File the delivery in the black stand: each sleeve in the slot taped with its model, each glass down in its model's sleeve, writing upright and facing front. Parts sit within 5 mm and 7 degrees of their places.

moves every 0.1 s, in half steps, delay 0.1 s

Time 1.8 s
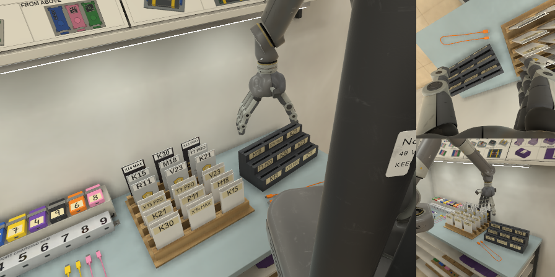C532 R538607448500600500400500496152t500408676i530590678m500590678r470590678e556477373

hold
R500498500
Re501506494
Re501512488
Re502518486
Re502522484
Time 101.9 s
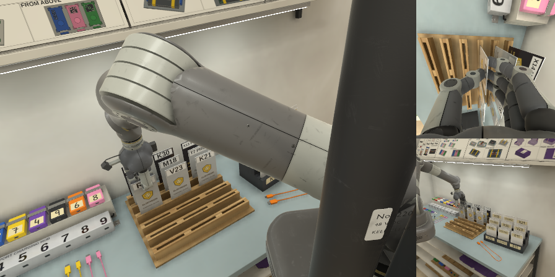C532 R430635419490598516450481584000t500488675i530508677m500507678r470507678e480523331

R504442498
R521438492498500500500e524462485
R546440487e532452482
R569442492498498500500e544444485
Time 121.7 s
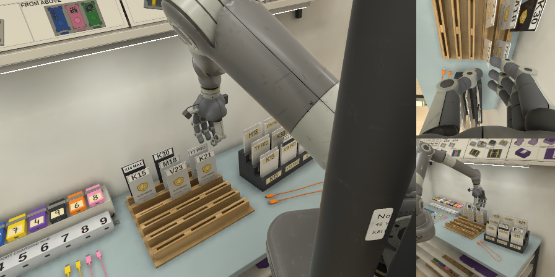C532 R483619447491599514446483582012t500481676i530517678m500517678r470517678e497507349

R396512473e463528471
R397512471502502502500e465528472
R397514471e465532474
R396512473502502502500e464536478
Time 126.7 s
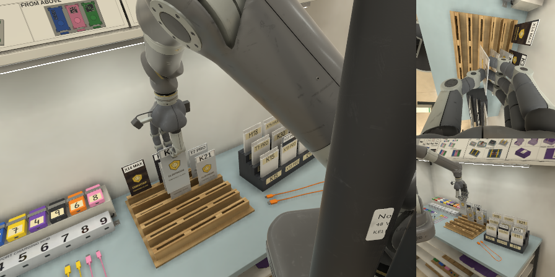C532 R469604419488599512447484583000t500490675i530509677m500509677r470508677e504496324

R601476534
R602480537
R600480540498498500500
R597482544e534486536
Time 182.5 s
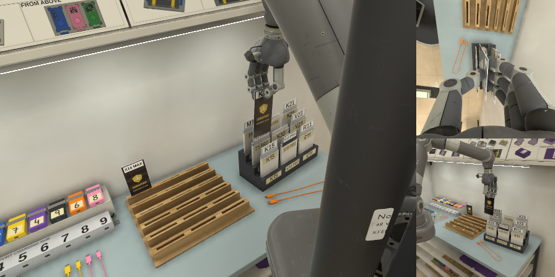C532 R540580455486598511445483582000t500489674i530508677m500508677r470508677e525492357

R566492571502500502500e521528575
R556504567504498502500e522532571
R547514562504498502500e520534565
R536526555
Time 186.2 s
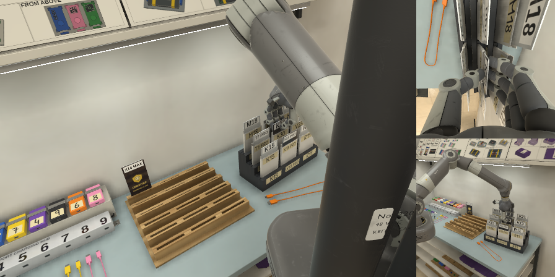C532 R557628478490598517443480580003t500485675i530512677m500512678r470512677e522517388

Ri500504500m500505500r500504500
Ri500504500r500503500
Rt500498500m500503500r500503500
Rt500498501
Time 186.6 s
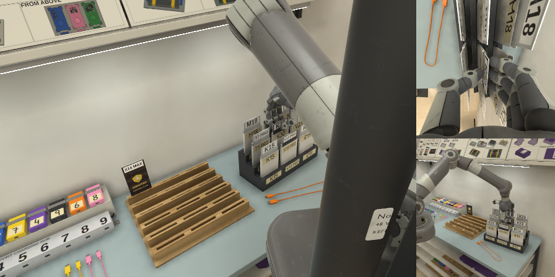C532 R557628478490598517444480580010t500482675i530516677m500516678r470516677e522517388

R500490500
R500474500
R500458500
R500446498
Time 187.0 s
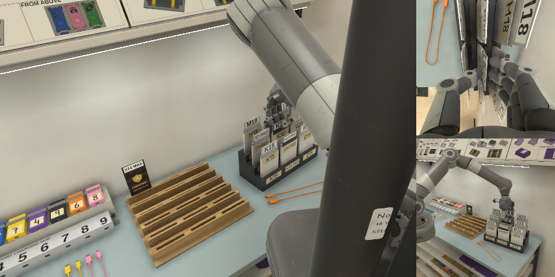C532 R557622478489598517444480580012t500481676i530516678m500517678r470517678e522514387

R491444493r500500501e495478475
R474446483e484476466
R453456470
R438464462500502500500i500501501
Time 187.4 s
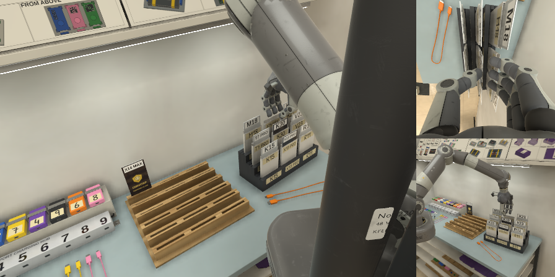C532 R549610473489598517444480580012t500481676i530516678m500517678r470517678e520508379

R427472457
R415482453e463480439
R409490453498502500500e459488441
R403498454e461492441
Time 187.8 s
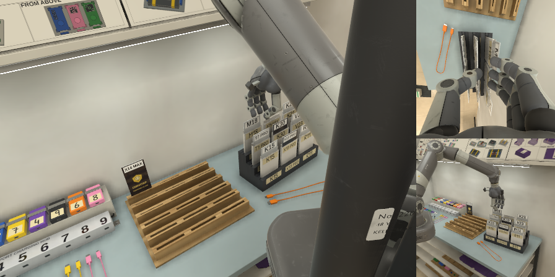C532 R533606464490598518445480581012t500481676i530517678m500517678r470517678e512503364

R403506456e462498445
R404512460500502502500e460504451
R400518464e459510457
R399524466e458516461
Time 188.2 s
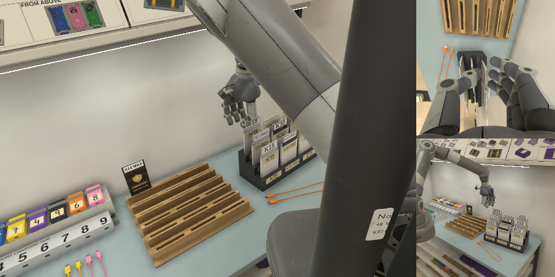C532 R508609454489598518446479582012t500481676i530517678m500517678r470517678e503503353

R401526470e460522465
R400526476498502500500
R398526477
R398528479e459536477
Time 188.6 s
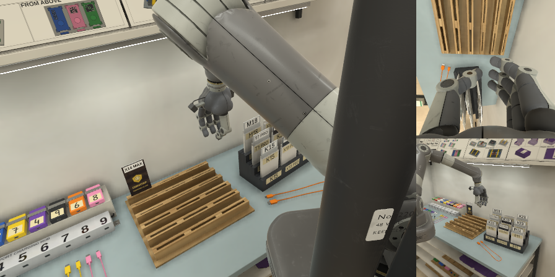C532 R485615449490598517447480582012t500481676i530517678m500517678r470517678e494509346

R397526483500500500500e458542481
R397524487498502500500e461542487
R397524489e463544491
R397522489e465546494
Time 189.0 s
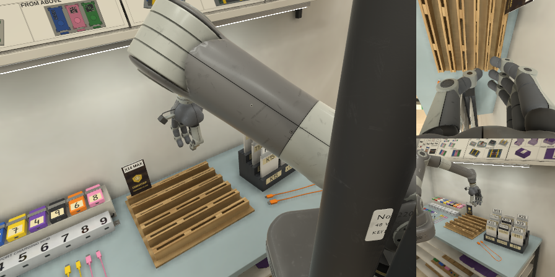C532 R465620446491598516448482583012t500481676i530517678m500517678r470517678e484519343

R396520491498500500500e470548498
R396518493498502500500e473550507
R396516497e474554511
R395512499498502502500e477556519
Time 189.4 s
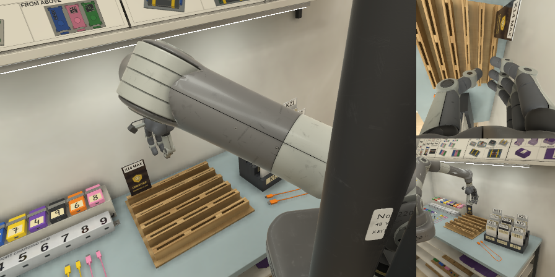C532 R438625444492599514449484584012t500481676i530517678m500517678r470517678e478531344

R399510500
R405508503498500500500
R419506504
R435504504500500502500
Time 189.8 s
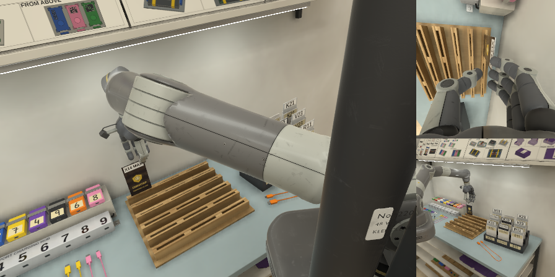C532 R420627444494599513449486585012t500481676i530517678m500517678r470517678e475544352

R459502503
R484500502500500502500
hold
hold
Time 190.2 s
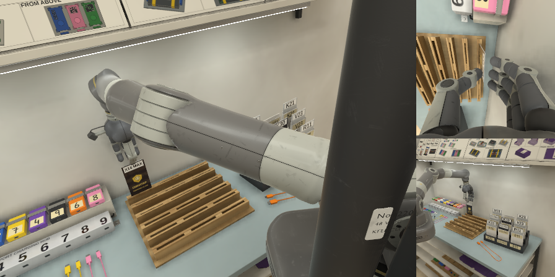C532 R415627445493599512449486585012t500481676i530517678m500517678r470517678e475548356

hold
hold
R500524500
R500548500
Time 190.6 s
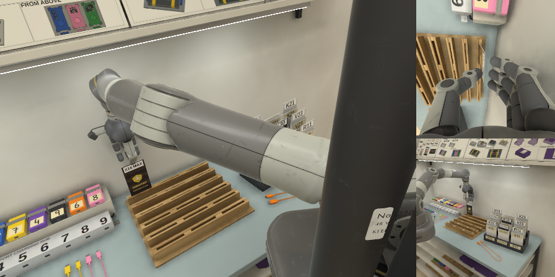C532 R415629445493599512449486585012t500481676i530517678m500517678r470517678e475548355

R500554500e492526497
R502542500e493524495
R502522500
hold
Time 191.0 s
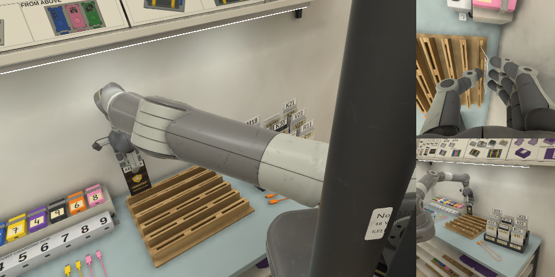C532 R415638445493599512449486585012t500481676i530517678m500517678r470517678e474553355

R500500500
hold
Rt500505500i500495500m500497501r500495500
Ri500494500m500496501r500494500
Rt500505500i500494500m500495500r500494500
Rt500505500i500494500m500494500r500494500
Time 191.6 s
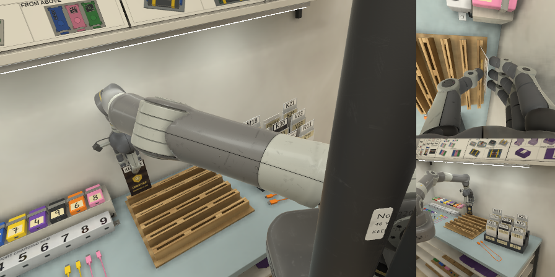C532 R415638445493599512449486585005t500485676i530512679m500513679r470512679e474553355

R502496500t500505500i500494500m500494500r500495500
R502484500t500504499i500497499m500498499r500497499
R500466498t500512494i500494496m500495497r500494496
R500450498t500520489i500490494m500491495r500490494
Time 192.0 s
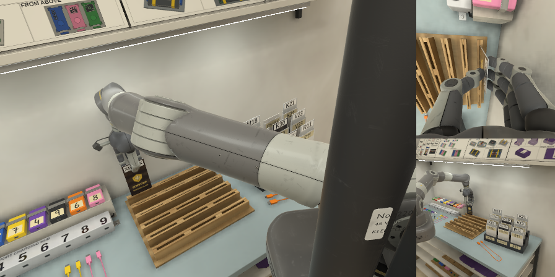C532 R415636445493599512449486585000t500487676i530509679m500510678r470509679e474551355

R504442498t500521488i500489494m500490495r500488494
R521452496502500502500i500488495m500490496
R539464491503500504500r500488495
R562474485505500505500t500520490e503442442
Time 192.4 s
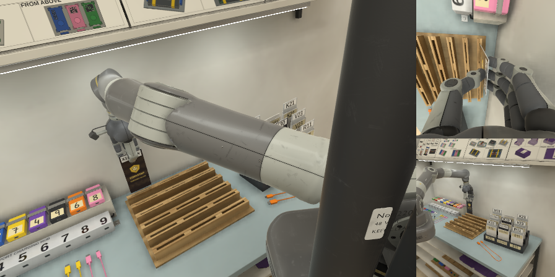C532 R419624444491599514450483585000t500489675i530509677m500509677r470508678e475541350

R582478486507498505500e508436438
R596480490506498503500e518432448
R604478493506500503500e527432459
R607476497506500503500e532434470
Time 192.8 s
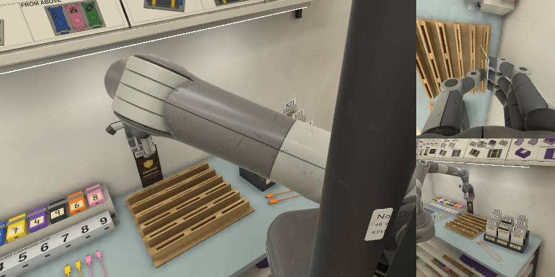C532 R439620441486597519449477583000t500489675i530509677m500509677r470508678e479526338

R607472499506500503500e537436480
R604468505504498502500e540440489
R601464510504498502500e543444497
R599460516504500502500e546446504
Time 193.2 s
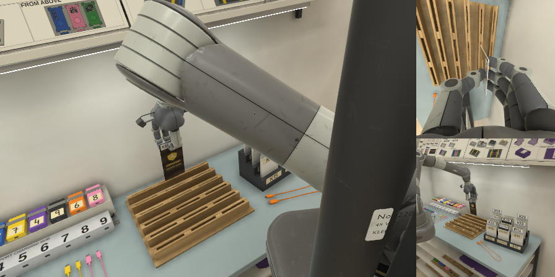C532 R463613442483596523449471581000t500489675i530509678m500509677r470508678e489512335

R597456518504500502500e549448508
R594450526504500502500e551454512
R589446529504500502500e550458516
R589444533504498502500e548462520
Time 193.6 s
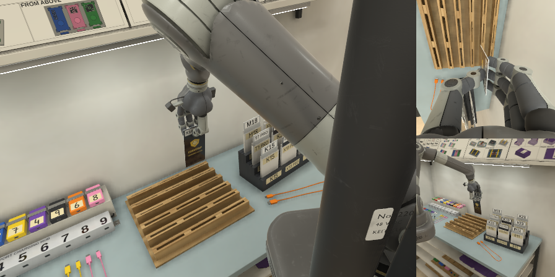C532 R481603447480595526450468580000t500489675i530509678m500509677r470508678e500501337

R584444534502498504500e548468522
R582442538503500504500e547472524
R581442542504500502500
R584444540504500502500
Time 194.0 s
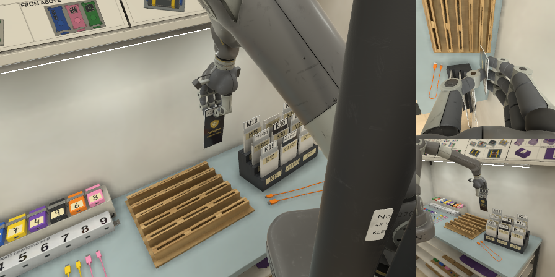C532 R500591455477593528450464579000t500489675i530509678m500509677r470508678e511494343

R584446540503500504500
R586446541504498502500e541486529
R588450539504498502500e536492533
R590458537e538496537
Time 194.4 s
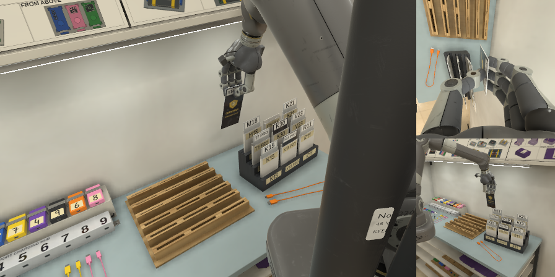C532 R521577465474592531450460577000t500489675i530509678m500509677r470508678e521490349

R594464538500500502500e537500543
R596474536498500500500e532506552
R594484536496498500500e529514560
R584500536494498497500e524524565
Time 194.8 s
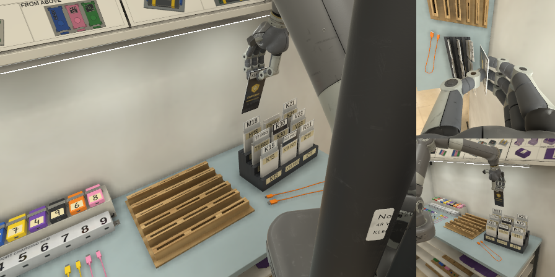C532 R542571473473592529450461577000t500489675i530509678m500509677r470508678e529492361

R576512539495498495500e520530569
R556526539493498495500
R534534538492500497500
R514536534494500497500
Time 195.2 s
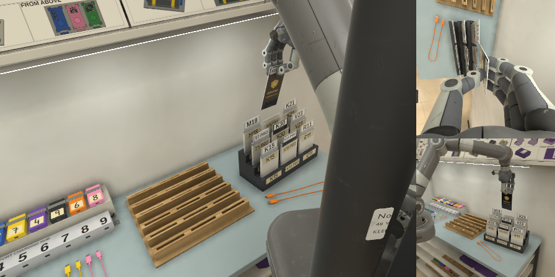C532 R555576481476594523448468579000t500489675i530509678m500509677r470508678e532499376

R501532526495498495500
R496518514
R498506504
hold
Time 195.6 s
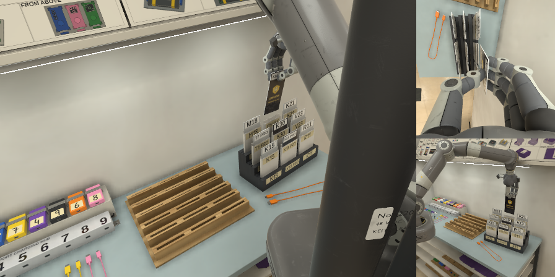C532 R555581485477595520446471579000t500489675i530509678m500509677r470508678e532504381

hold
R505508495
R505520489500500498500
R503526490
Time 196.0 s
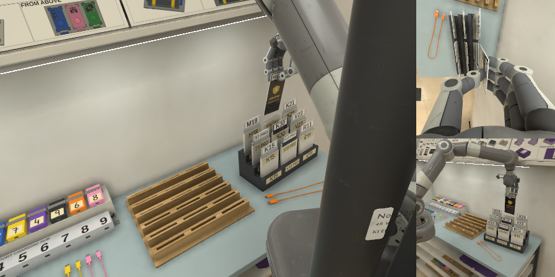C532 R556583484478595520446471579000t500489675i530509678m500509677r470508678e532503380

R500526498
R498522504498500500500
R497514506
R499510506
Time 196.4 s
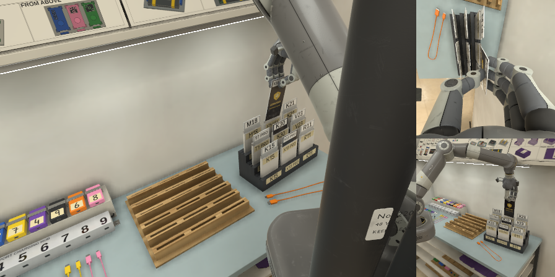C532 R556588484478596519446472579000t500489675i530509678m500509677r470508678e531505382

R502514504e495510509
R495518507502500498500e489512507
R487520508502500496500e486510502
R483524506504500497500e482508500
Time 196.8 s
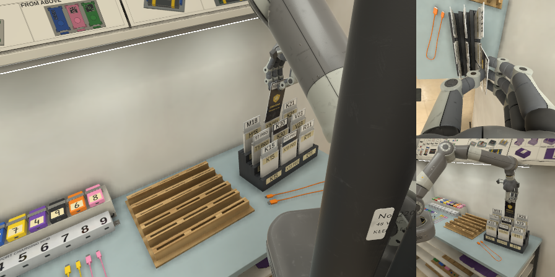C532 R555591486479596520446472579000t500489675i530509678m500509677r470508678e529507383

R483534504505500495500
R486562500505500495500
R488588501505500495500
R492592501e478532517
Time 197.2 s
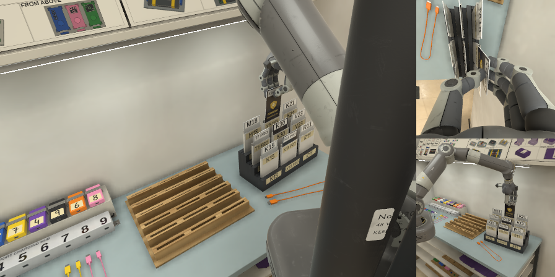C532 R552602486483596523445471578000t500489675i530509678m500509677r470509678e524510384

R496582502e483534522
R500560502
R502536502
R500516500
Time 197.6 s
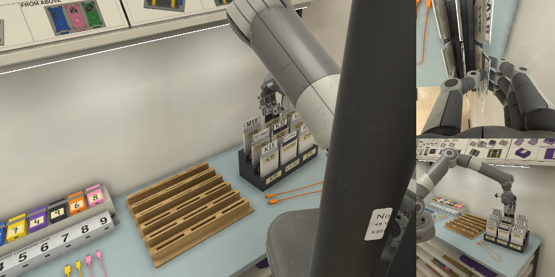C532 R551618487484596523444472578000t500489675i530509678m500509677r470509678e522516388

hold
hold
hold
Rt500515492i500491496m500493497r500490496
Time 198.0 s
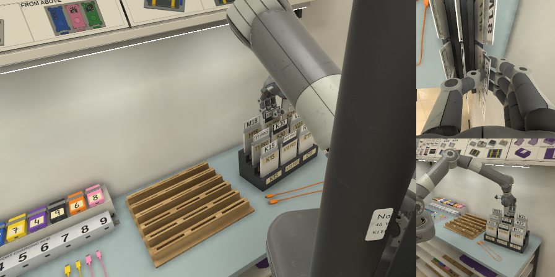C532 R551619487484596524444471578000t500488675i530510678m500510678r470510678e522516388

Rt500505498i500497499m500498499r500497499
Rt500499500i500501500m500501500r500501500
Rt500498500i500502500m500502500r500502500
Rt500497500i500503500m500503500r500503500
Rt500496500i500504500m500504500r500504500
Rt500494500i500506500m500505500r500506500
Rt500496500
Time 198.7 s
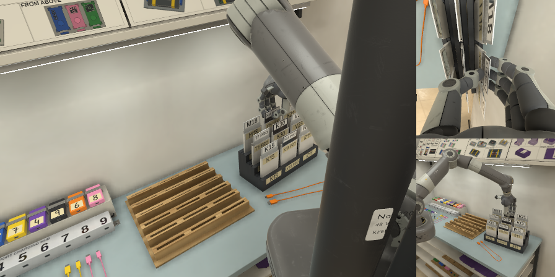C532 R551619487484596524444471578009t500483675i530515678m500515678r470515678e522516388

hold
Rt500499500i500501500
R500498500m500501500
R500484500
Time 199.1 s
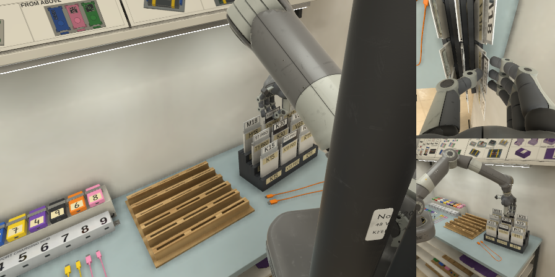C532 R551619487484596524444471578011t500482675i530517678m500516678r470517678e522516388

R500466500
R502450498
R502446498
R500466500
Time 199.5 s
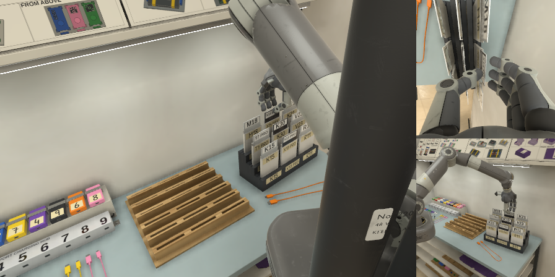C532 R551609487484596524444471578012t500482675i530517678m500517678r470517678e523512385

hold
R500500502
hold
R500496498t500495500i500504500m500505500r500504500
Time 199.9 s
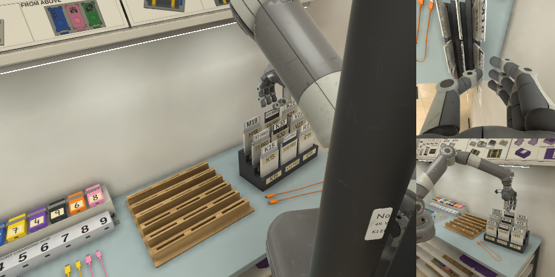C532 R551608487484596524444471578012t500482675i530517678m500517678r470517678e524511385

R503482494t500486500i500513500m500513500r500513500e497496496
R507464491t500484500i500515500m500515500r500515500
R512450483
R517444478i500506500
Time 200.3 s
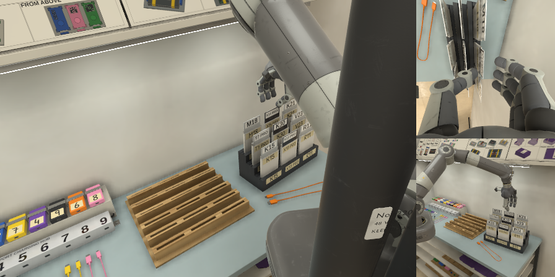C532 R553599484484596524444471578042t500467676i530531678m500532678r470532678e524508381

R520448472
R520458470
R520468472
R519478476e506486485
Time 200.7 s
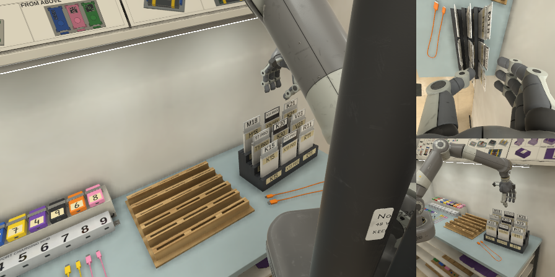C532 R557590478483596524444471578045t500465675i530533678m500533678r470533678e527501375

R512490485
R502496496498500500500
hold
hold
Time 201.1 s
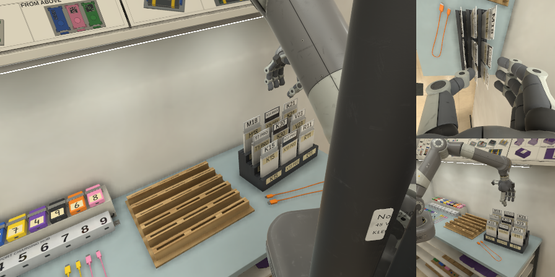C532 R558590476484596523444471578045t500465675i530533678m500533678r470533678e527500374

hold
hold
hold
hold
